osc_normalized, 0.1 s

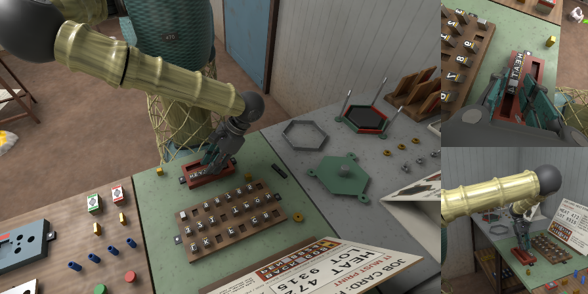R 627 46 911, 10 -55 -83, -98 -17 -1, 30. Base. Camera 1083 15 1529, -64 9 -76, 22 97 -6

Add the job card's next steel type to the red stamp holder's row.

[0.002, -0.001, 0.010, 0.000, 0.000, 0.000, 0.46, 0.000, 0.000, 0.000]
